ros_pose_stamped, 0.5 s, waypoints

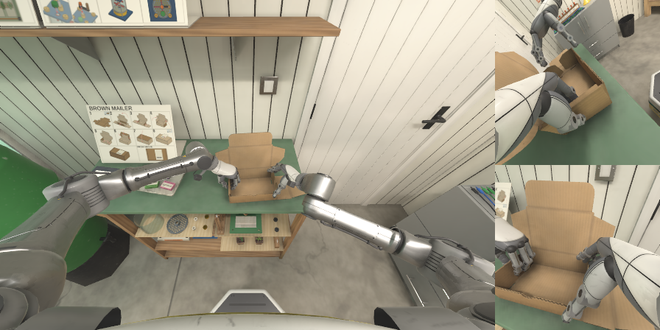R 575 -109 93, 10 54 -83, 99 1 13, 104, tips 9 -10 133, 25 110 136, 6 113 135, -11 113 131. L 588 83 40, 0 0 -100, -4 100 0, 5, tips 17 -40 133, 25 -62 135, 7 -61 134, -12 -62 130. Base. Head 0 48. Camera 135 0 695, 67 0 -74, 0 -100 0
right_pose: {position: {x: 0.5751, y: -0.1085, z: 0.0929}, orientation: {x: -0.660, y: -0.694, z: -0.241, w: 0.157}}
right_gripper: {position: 0.1037}
right_thumb: {thumb_x: 0.0087, thumb_y: -0.0102, thumb_z: 0.1329}
right_index: {index_x: 0.0248, index_y: 0.1097, index_z: 0.1357}
right_middle: {middle_x: 0.0063, middle_y: 0.1126, middle_z: 0.1349}
right_ring: {ring_x: -0.0112, ring_y: 0.1130, ring_z: 0.1312}
left_pose: {position: {x: 0.5882, y: 0.0826, z: 0.0398}, orientation: {x: 0.022, y: -1.000, z: -0.002, w: 0.000}}
left_gripper: {position: 0.0052}
left_thumb: {thumb_x: 0.0169, thumb_y: -0.0401, thumb_z: 0.1334}
left_index: {index_x: 0.0251, index_y: -0.0616, index_z: 0.1350}
left_middle: {middle_x: 0.0066, middle_y: -0.0614, middle_z: 0.1343}
left_ring: {ring_x: -0.0117, ring_y: -0.0617, ring_z: 0.1304}
base: {forward: 0.0000, left: 0.0000, turn_left: 0.000}
head: {pan: 0.000, tilt: 0.837}

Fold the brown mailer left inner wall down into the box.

right_pose: {position: {x: 0.5753, y: -0.1092, z: 0.0681}, orientation: {x: -0.660, y: -0.694, z: -0.241, w: 0.158}}
right_thumb: {thumb_x: 0.0088, thumb_y: -0.0104, thumb_z: 0.1328}
right_index: {index_x: 0.0250, index_y: 0.1127, index_z: 0.1346}
right_middle: {middle_x: 0.0063, middle_y: 0.1127, middle_z: 0.1348}
right_ring: {ring_x: -0.0111, ring_y: 0.1133, ring_z: 0.1311}
left_pose: {position: {x: 0.5882, y: 0.0826, z: 0.0399}, orientation: {x: 0.021, y: -1.000, z: -0.001, w: 0.001}}
left_gripper: {position: 0.0000}
left_thumb: {thumb_x: 0.0119, thumb_y: -0.0480, thumb_z: 0.1307}
left_index: {index_x: 0.0239, index_y: -0.0563, index_z: 0.1329}
left_middle: {middle_x: 0.0063, middle_y: -0.0583, middle_z: 0.1325}
base: {forward: 0.0000, left: -0.0001, turn_left: 0.000}
